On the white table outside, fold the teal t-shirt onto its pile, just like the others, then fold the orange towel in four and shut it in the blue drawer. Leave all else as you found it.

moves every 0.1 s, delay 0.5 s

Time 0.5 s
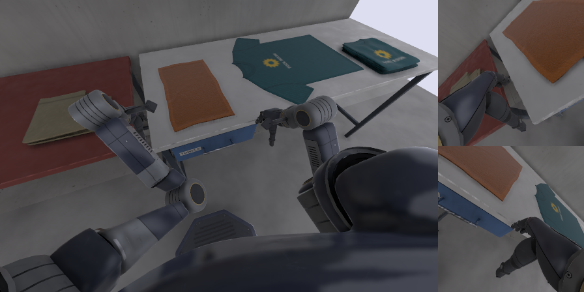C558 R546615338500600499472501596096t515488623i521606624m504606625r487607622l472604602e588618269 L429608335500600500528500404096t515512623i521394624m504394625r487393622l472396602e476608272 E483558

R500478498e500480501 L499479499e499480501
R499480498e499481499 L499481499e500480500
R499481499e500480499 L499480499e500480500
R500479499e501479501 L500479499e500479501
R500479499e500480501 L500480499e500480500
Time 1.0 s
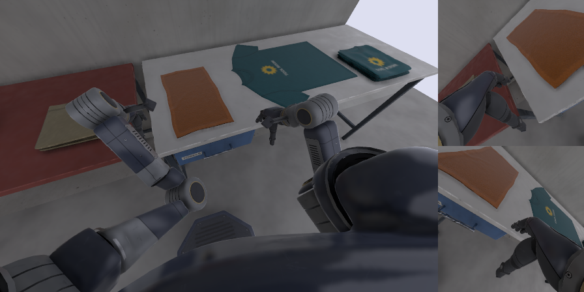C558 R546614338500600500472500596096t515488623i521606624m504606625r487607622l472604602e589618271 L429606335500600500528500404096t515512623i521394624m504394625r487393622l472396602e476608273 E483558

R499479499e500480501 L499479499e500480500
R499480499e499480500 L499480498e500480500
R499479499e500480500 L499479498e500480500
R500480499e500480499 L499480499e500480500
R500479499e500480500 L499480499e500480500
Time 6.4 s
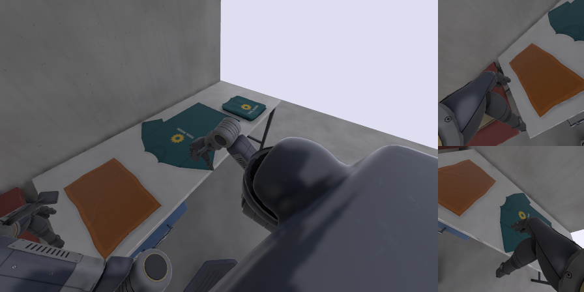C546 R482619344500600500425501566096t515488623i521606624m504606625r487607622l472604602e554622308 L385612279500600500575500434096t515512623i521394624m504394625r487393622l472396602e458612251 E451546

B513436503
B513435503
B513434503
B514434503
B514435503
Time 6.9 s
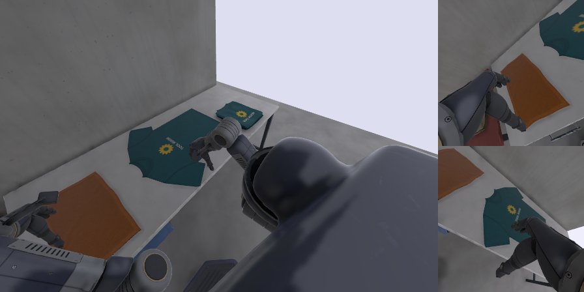C546 R482619344500600500425501566096t515488623i521606624m504606625r487607622l472604602e554622307 L385612279500600500575500434096t515512623i521394624m504394625r487393622l472396602e458612251 E451546

B513436503
B512437503
B512438503
B512440502
B512442502
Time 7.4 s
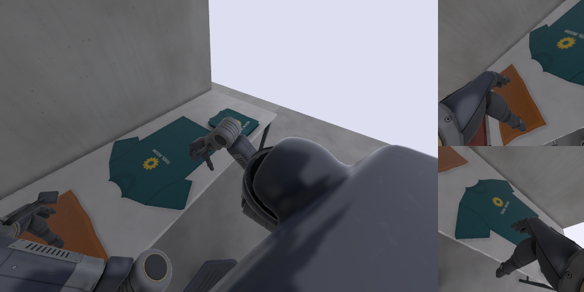C546 R482619344500600500425500566096t515488623i521606624m504606625r487607622l472604602e554622307 L385612279500600500575500434096t515512623i521394624m504394625r487393622l472396602e458612251 E451546

B511444503
B511447503
B510450502
B509454502
B509457502
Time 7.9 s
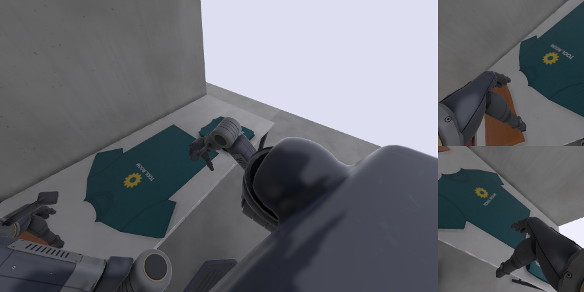C546 R482619343500600500425500566096t515488623i521606624m504606625r487607622l472604602e554622307 L385612279500600500575500434096t515512623i521394624m504394625r487393622l472396602e458612251 E451546

B508461502
B507465501
B506469501
B505474501
B504479501
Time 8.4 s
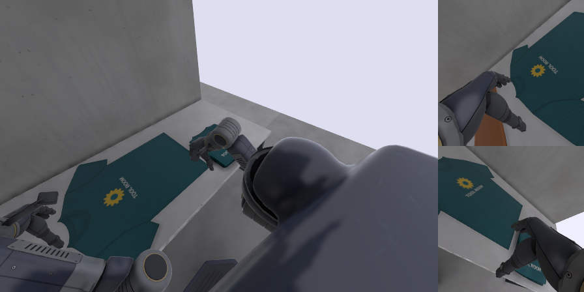C546 R482619343500600499425501566096t515488623i521606624m504606625r487607622l472604602e554622307 L385612278500600500575500434096t515512623i521394624m504394625r487393622l472396602e458612250 E451546

B504483501
B503487501
B501493501
hold
hold
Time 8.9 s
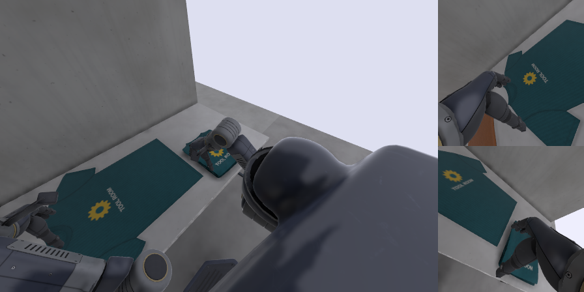C546 R482619343500600499425501566096t515488623i521606624m504606625r487607622l472604602e553622307 L385612278500600500575500434096t515512623i521394624m504394625r487393622l472396602e458612250 E451546

hold
hold
hold
hold
hold
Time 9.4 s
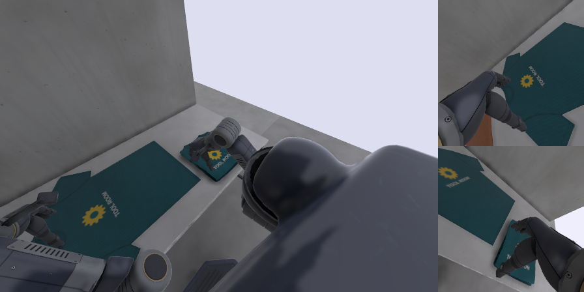C546 R482619343500600499425501566096t515488623i521606624m504606625r487607622l472604602e553621306 L385612278500600500575500434096t515512623i521394624m504394625r487393622l472396602e458612250 E451546

hold
hold
E503500
E520502
E550506
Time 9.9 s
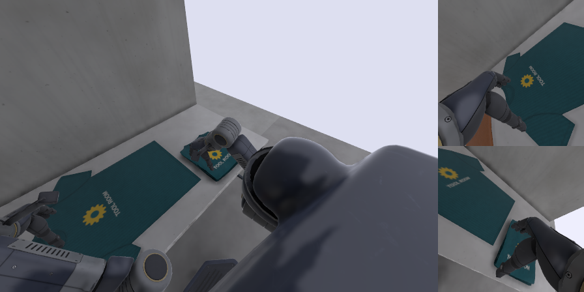C546 R482619344500600500425501566096t515488623i521606624m504606625r487607622l472604602e554622307 L385612279500600500575500434096t515512623i521394624m504394625r487393622l472396602e458612250 E451546

E583510
E610513
E625515
E624515
E607513
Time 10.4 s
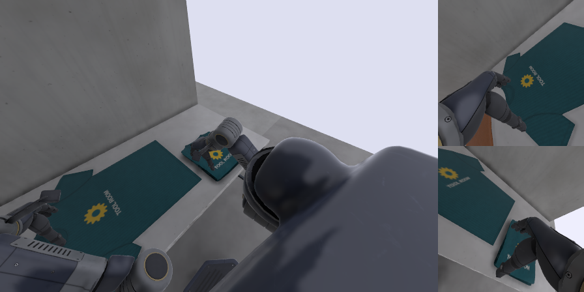C546 R485619344500600500427501568096t515488623i521606624m504606625r487607622l472604602e556622306 L386612281500600500573500432096t515512623i521394624m504394625r487393622l472396602e459612252 E453546

E576509
hold
hold
hold
hold
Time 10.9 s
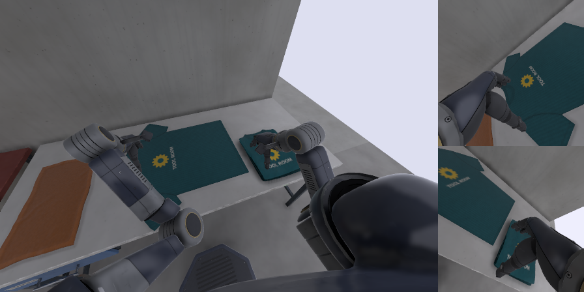C550 R549618335500600499474501597096t515488623i521606624m504606625r487607622l472604602e589620265 L432610335500600500526500403096t515512623i521394624m504394625r487393622l472396602e477610271 E485550

hold
hold
hold
hold
L498498501501500500500
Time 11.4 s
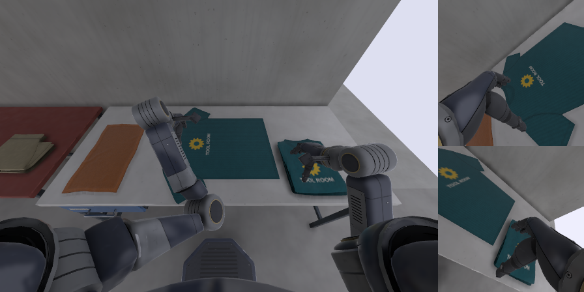C552 R575617319500600499501501600096t515488623i521606624m504606625r487607622l472604602e595619241 L462610349500600500500500400096t515512623i521394624m504394625r487393622l472396602e489610276 E500552

L497495504502500500500e496501504
L496491508504500501500e493502506
L494489512506500502500e490502508
L492486515507500502500e487502510
L491483517508500502500e483503512
L490481519509500502500e480503513
L490480520509500503500e477504514
L489480520510501503500e474504514
L489481520510501504500e471505513
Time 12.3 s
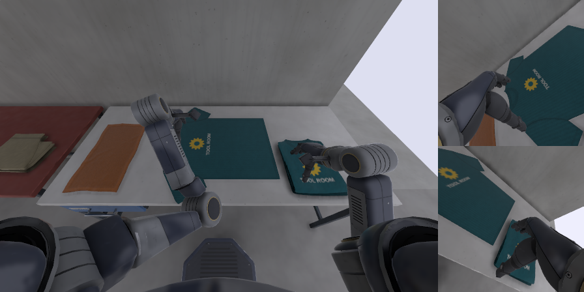C552 R575617319500600499501501600096t515488623i521606624m504606625r487607622l472604602e595619241 L461606353498600506500506400096t515512623i521394624m504394625r487393622l472396602e486610278 E500552

L489484520509501504500e468504512
L489487519508502504500e465504510
L489492518507503505500e462504507
L489497517505503504500e461504504
L488503515504502503500e460504502
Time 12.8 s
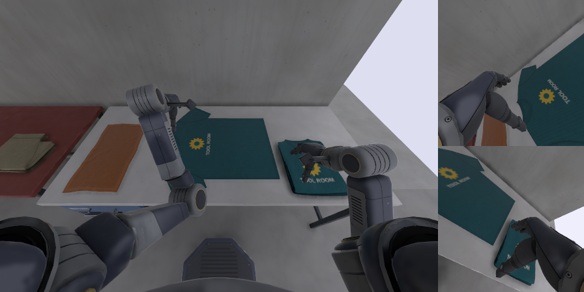C552 R575617319500600499501501600096t515488623i521606624m504606625r487607622l472604602e595619241 L456596365493597522498522402096t515512623i521394624m504394625r487393622l472396602e475612285 E500552

L488511512502502503500e459505498
L487518509500503503500e460504494
L486524507498503502500e461503491
L485531504496502500500e462502489
L484536500494501499500e464502486
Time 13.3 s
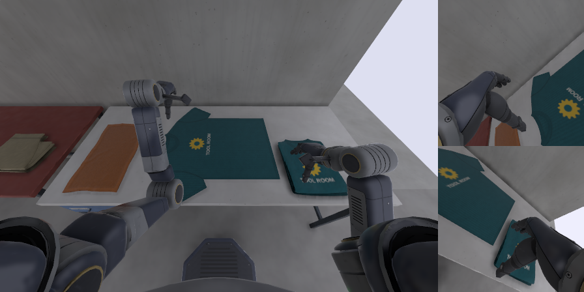C552 R575617319500600500501500600096t515488623i521606624m504606625r487607622l472604602e595620240 L450590377486593535492534406096t515512623i521394624m504394625r487393622l472396602e455614290 E500552

L482540497494500498500e467502484
L482542493493499497500e469502482
L482543490492499497500e472501481
L482544487492498496500e476500481
L483543484492497495500e479501480
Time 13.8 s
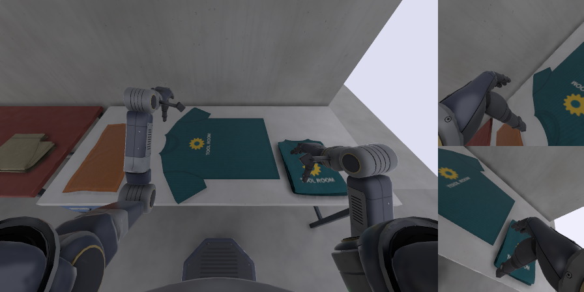C552 R575617319500600499501501600096t515488623i521606624m504606625r487607622l472604602e595619240 L443602382483593533486531406096t515512623i521394624m504394625r487393622l472396602e433616287 E500552

L485540483492497495500e482500482
L486537483492497495500e485500484
L488533483493497495500e487500485
L490528483494497495500e489500486
L492523485495497496500e492499488
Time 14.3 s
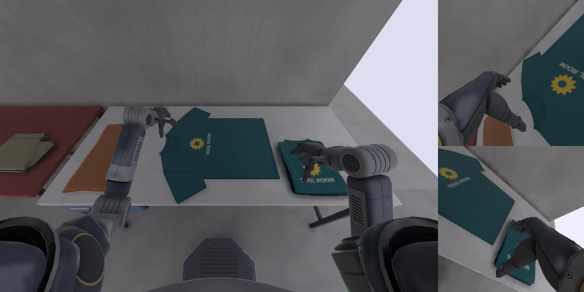C552 R575617319500600499501501600096t515488623i521606624m504606625r487607622l472604602e595619241 L433626378488597519490518402096t515512623i521394624m504394625r487393622l472396602e417617276 E500552

L494519488496498497500e494499491
L495513490497498498500e496500494
L497507494498499499500e498500497
L499502497e499499500
L500500499500500500500e499499501
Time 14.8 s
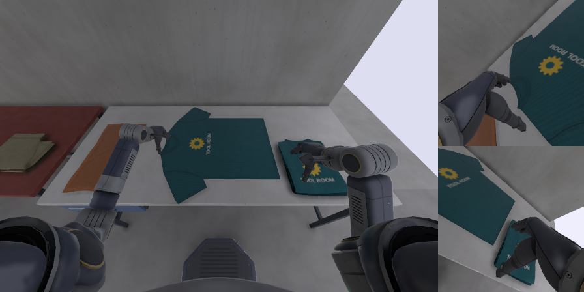C552 R575617319500600499501501600096t515488623i521606624m504606625r487607622l472604602e595619241 L426646368497600505497505400096t515512623i521394624m504394625r487393622l472396602e409617267 E500552

hold
L500499499
R500500499t500501501i500499501m500498500r500498500l500499501 Lt500499500i500501500m500502500r500502500l500501501
R500508507t500510501i500490501m500490500r500490500l500493504 L500502499t500490501i500510501m500510500r500510500l500507504
R500520517t500509501i500493501m500488500r500488500l500492504 L500505499t500492502i500505501m500505500r500507500l500505503
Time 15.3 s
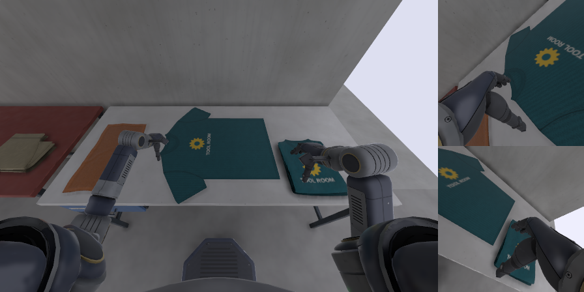C552 R575617319500600499501501600096t515488623i521606624m504606625r487607622l472604602e595619241 L424653364500600500499500400096t515512623i521394624m504394625r487393622l472396602e407618263 E500552

R500527523t500508501i500494500m500495500r500495500 L500508499t500497501m500501500
R500528524t500502500i500499500r500497500 L500508499t500496500i500504500m500505500r500505500l500503501
R500528524t500510501i500494501m500498500 L500508499t500485501i500509501m500505500l500503502
R500527524t500502500i500499500m500499500 L500508499t500501500i500501500m500501500r500501500l500499500
R500527524t500509501i500495501m500497500e498501506 L500507498t500498500i500501500m500501500r500501500l500501501
R500528524t500496500i500501500l501499501e500500507 L500507499t500485500i500509501m500506500
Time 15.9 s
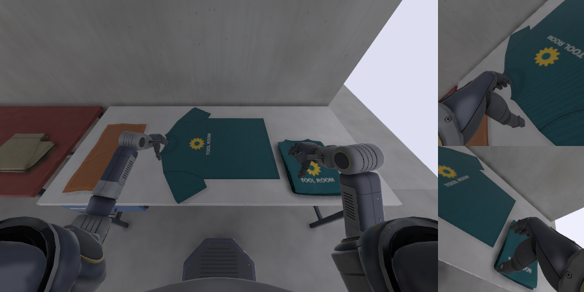C552 R575623324500600499501501600085t515497624i521597625m504596625r488596622l472597606e593621241 L424654364500600500499500400089t515504625i521401625m504400625r488401622l472401605e407618263 E500552

R500527524e500500509 L500508499t500500499i500501500m500503500
R500527524t500495499i500502499l500499500e500499511 L500508499t500494500i500505500m500504500
R500527524e500498512 L500507499t500510499i500495499m500498500
R500527524e501498514 L500507499
R500527524e501498515 L500508498t500507499m500498500
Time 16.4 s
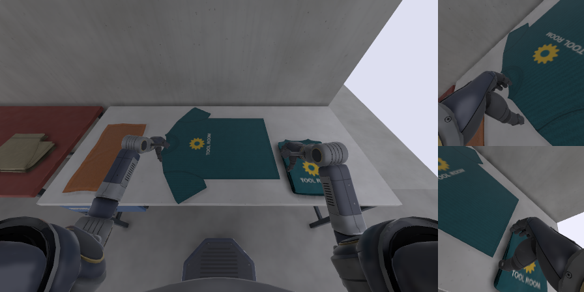C552 R575639338500600499501501600074t515505625i521593626m504595625r488595622l472596606e590623244 L424659364500600500499500400079t515499625i521406626m504404625r488405622l472403606e409619262 E500552

R500527524e501497517 L500508498
R500527524e501495518 L500507499
R500526524e500495519 L500507499
R500518516e500496514 L500505499
R500506506 L500502499
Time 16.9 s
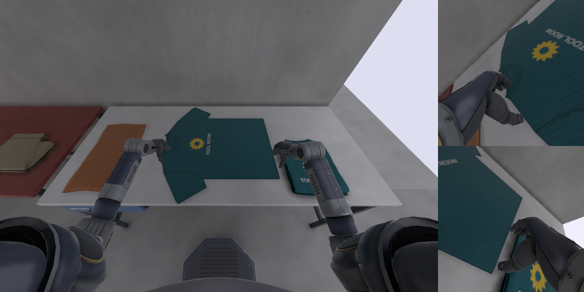C552 R575655352500600499500501600080t515500624i521594625m504594625r488595622l473592608e590622251 L424664364500600500499500400077t515499625i521407626m504406625r488405622l472404607e410620261 E500552

hold
R500498498501500500500
hold
R500500499
hold
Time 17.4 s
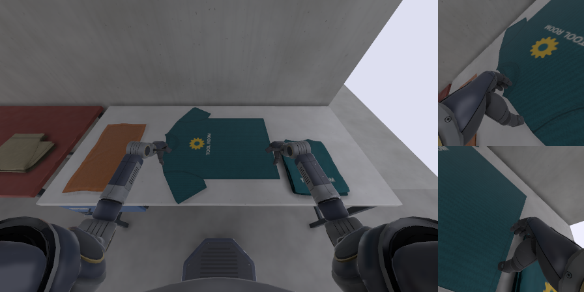C552 R575668363500600499500501600080t515500624i521594625m504594625r488595622l473592608e591619260 L424668364500600500499500400080t515500624i521406626m504406625r488405622l472404607e411621260 E500552

R500502499 L501501499
R500507499 L501507499
R500512499 L501513499
R500514499 L501515499
R500515499 L502515499
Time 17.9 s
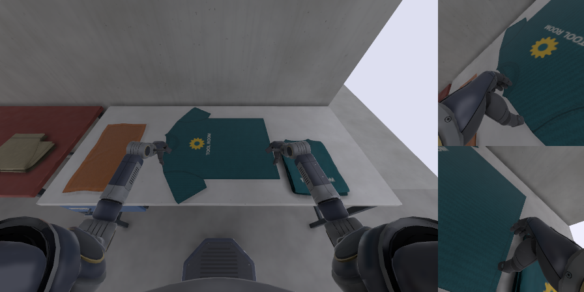C552 R575667363500600500500500600080t515500624i521594625m504594625r488595622l473592608e591619260 L424668364500600500499500400080t515500624i521406626m504406625r488405622l472404607e411621261 E500552

R500515499 L502514499
R500513499 L501512499
L500507499
hold
R500499499
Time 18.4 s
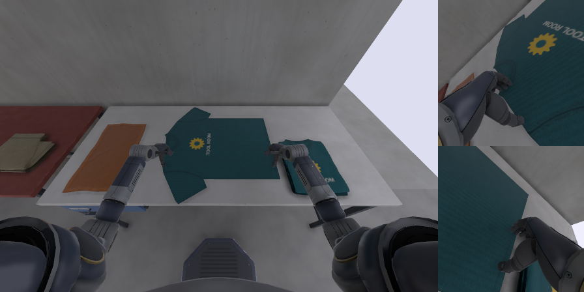C552 R575673363500600500500500600080t515500624i521594625m504594625r488595622l473592608e589620260 L425673364500600500499500400080t515500624i521406626m504406625r488405622l472404607e412622260 E500552

hold
hold
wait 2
R500499498 L500498498
hold
hold
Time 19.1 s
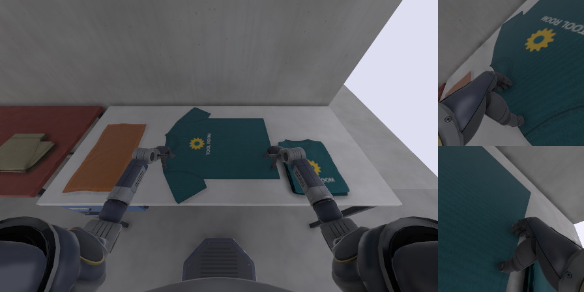C552 R575678363500600500500500600080t515500624i521594625m504594625r488595622l473592608e588621260 L425678364500600500499500400080t515500624i521406626m504406625r488405622l472404607e414622260 E500552

hold
R500500499 L500501499
R500502499 L500502499
hold
L500500499
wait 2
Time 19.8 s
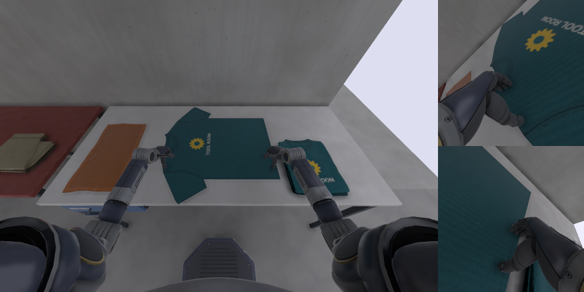C552 R575678363500600500500500600080t515500624i521594625m504594625r488595622l473592608e588621260 L425678364500600500499500400080t515500624i521406626m504406625r488405622l472404607e414622260 E500552

R500500499 L500501499
R500501499 L500502499
R500501499
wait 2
R500501499 L500501499
R500502499
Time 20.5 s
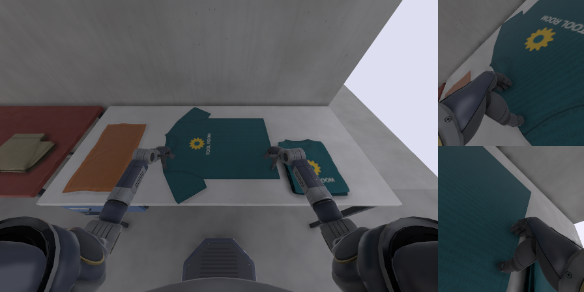C552 R575678363500600500500500600080t515500624i521594625m504594625r488595622l473592608e588621260 L425679364500600500499500400080t515500624i521406626m504406625r488405622l472404607e414622260 E500552

L500501499
hold
hold
Rt500505500i500495500m500496500r500496500l500495501 Lt500496500i500503500m500504500r500504500l501502501
Rt500506500i500494500m500495500r500495500l500494501 Lt500495500i500504500m500505500r500505500l501503501
Ri500494500m500495500r500495500l499496500 Lt500495500i500504500m500505500r500505500
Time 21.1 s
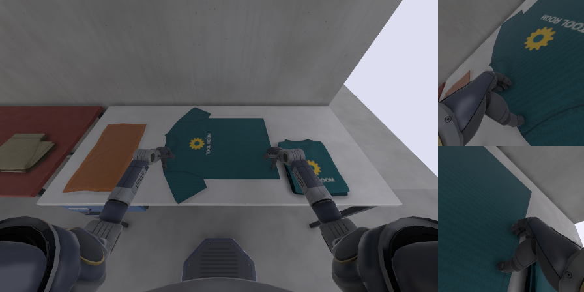C552 R575679363500600500500500600080t515500624i521594625m504594625r488595622l473592608e588621260 L425679364500600500499500400080t515501624i521406626m504406625r488405622l472404607e414623260 E500552

Rt500506500i500494500m500495500r500495500l499501499 Lt500495500i500504500m500505500r500505500l500503501
Rt500506500i500494500m500495500r500495500l499503498 Lt500495500i500505500m500505500r500505500l500509501
Ri500494500m500495500r500495500l499503498 Lt500495500i500505500m500505500r500505500
Rt500505500i500494500m500495500r500495500l499508498 Lt500495500i500505500m500505500r500505500l500506500
Rt500505500i500495500m500495500r500495500 Lt500495500i500505500m500505500r500505500l500505500
Rt500505500i500495500m500495500r500495500 Lt500495500i500505500m500505500r500505500l500506500
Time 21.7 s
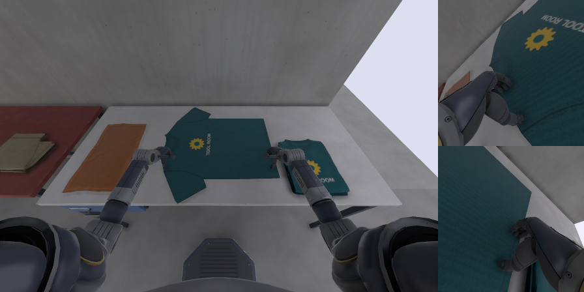C552 R575679363500600500500500600070t515504624i521589625m504590625r488590622l473583611e588621260 L425679364500600500499500400072t515496624i521410625m504410625r488411622l473408608e414623260 E500552

Rt500505500i500495500m500495500r500495500 L500501499t500496500i500505500m500505500r500505500l500506500
Rt500504500i500495500m500496500r500495500 Lt500496500i500505500m500505500r500505500l500506500
Rt500504500i500495500m500496500r500495500 Lt500496500i500505500m500504500r500505500l500506500
Rt500504500i500495500m500496500r500495500 Lt500496500i500505500m500504500r500505500l500506500
Ri500495500m500496500r500495500 Lt500496500i500505500m500504500r500505500l500505500
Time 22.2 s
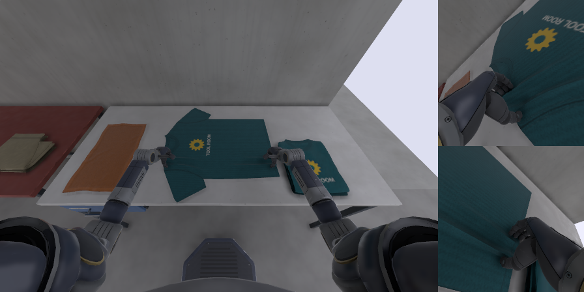C552 R575679363500600500500500600055t515511624i521580625m504582625r488582622l472589609e588621260 L425679364500600500499500400058t515490624i521416625m504417625r488419622l473419609e414623260 E500552

Rt499504500i500495500m500496500r500495500 Lt499495500i500505500m500504500r500505500l500505500
Ri500495500m500496500r500495500 Li500505500m500504500r500505500l500505500
Rt500504500i500495500m500496500r500495500 Lt499495500i500505500m500504500r500505500l500505500
Rt500504500i500495500m500496500r500495500 Lt500495500i500505500m500504501r500505500l500505500
Rt500504500i500495500m500496501r500495500 Lt500495500i500505500m500504501r500505500l500505500
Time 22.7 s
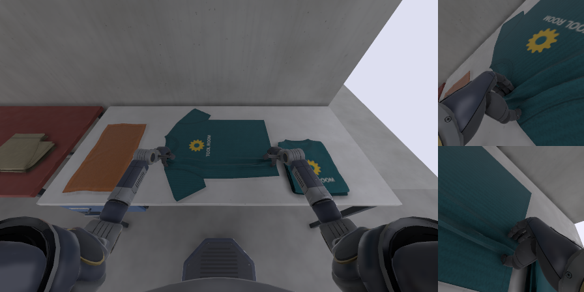C552 R575679363500600500500500600044t516516624i521574625m504576625r488574622l472590609e588621260 L425679364500600500499500400047t516485624i521423625m504423625r488426622l473429609e414623260 E500552

Rt500504500i500495500m500496501r500495500 Lt500495500i500505500m500504500r500505500l500505500
Rt500504500i500495500m500496500r500495500 Lt500495500i500505500m500505500r500505500l500505500
Rt500504500i500494500m500495500r500495500 Lt500495500i500505500m500505500r500505500l500505500
Rt500504500i500494500m500495500r500495500 Lt499494500i500505500m500505500r500506500l500505500
Rt500505500i500494500m500495500r500495500 Lt499494500i500506500m500505500r500506500l500505500
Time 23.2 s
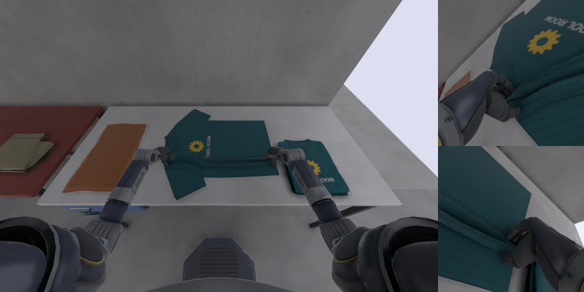C552 R575679363500600500500500600033t515520624i521567625m504570625r488566622l472590609e588621260 L425679364500600500499500400034t515479624i521429625m504429625r488434622l472436609e414623261 E500552

Ri500493500m500495500r500495500 Lt499494500i500506500m500505500r500506500l500505500
Rt499505500i500493500m500495500r500495500 Lt500494500i500506500m500505500r500506499l500505500
Rt499505500i500493499m500495500r500494500 Lt500493500i500506500m500505500r500506499l501504500
Rt499505500i500492498m500495500r500494500 Lt500493499i500506499m500505500r500506500
Rt500506500m500495500r500494500 Lt500492499i500507499m500505500r500505500
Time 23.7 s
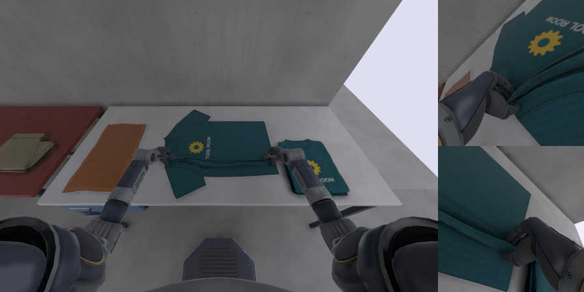C552 R575679363500600500500500600021t516525625i521560626m504562625r488558622l472590609e588621260 L425679364500600500499500400020t515472625i521437626m504437625r488441622l472444609e414623261 E500552

Rt500507500m500495500 Lt500492499i500507499m500505500r500504500l500501500
Rt500503499m500495500 Lt500497499m500505500r500503499
Rm500494500 Li500502500m500506500
Rt500507498i499498499m500499499 Li499501499m500506499
Rt501522493i498491496m500497497 Lt501485496i499507498m500502498
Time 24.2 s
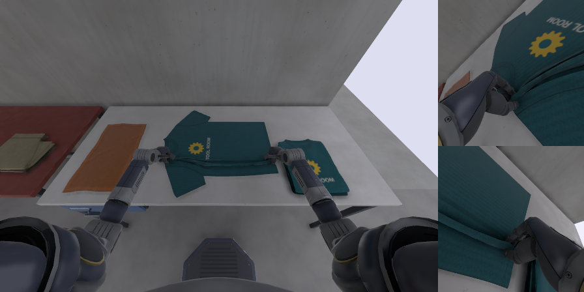C552 R575679363500600500500500600008t515530625i522551626m504554625r488549622l472590609e588621260 L425679364500600500499500400005t515465625i521445626m504445625r487450622l473451609e414623261 E500552

Rt503537485i498483492m500493495l500499500 Lt503469489i499515494m500505496
Rt505544477i498477488m501490494l500498501 Lt505456478i498522489m501509493
R500501500l500498501 Lt506454475i497524488m501512494
Ri499476488l500498501 Li496523488
Rl501499500
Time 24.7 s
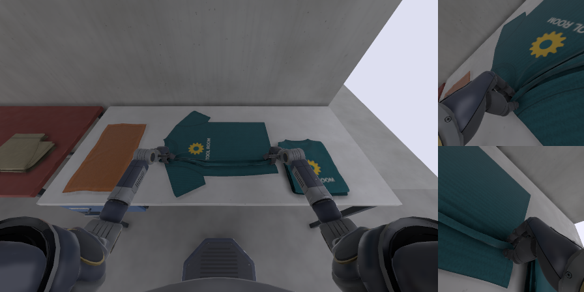C552 R575679363500600500500500600005t516530625i521551626m504550625r488547622l472590609e588621260 L425679364500600500499500400004t515468626i521447626m504450626r487452622l472451609e414622261 E500552

Li497525487m499512493
Rm498488494 Lt505455475i497526487m499513493
hold
R500501499
hold
